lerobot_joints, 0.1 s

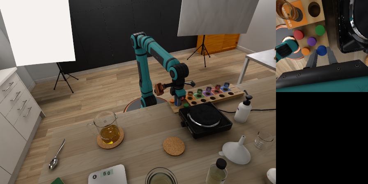R joints -6 -12 111 0 81 100, 525 51 965, 0 0 -100, 100 -6 0, 31. Base. Camera 1166 -327 1603, -79 17 -59, 28 95 -12
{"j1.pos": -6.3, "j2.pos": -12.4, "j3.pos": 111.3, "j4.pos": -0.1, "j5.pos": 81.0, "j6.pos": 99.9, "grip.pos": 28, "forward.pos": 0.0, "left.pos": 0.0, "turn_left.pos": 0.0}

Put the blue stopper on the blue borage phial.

{"j1.pos": -11.9, "j2.pos": -12.0, "j3.pos": 107.5, "j4.pos": 0.0, "j5.pos": 84.6, "j6.pos": 105.4, "grip.pos": 0, "forward.pos": 0.0, "left.pos": 0.2, "turn_left.pos": 0.0}
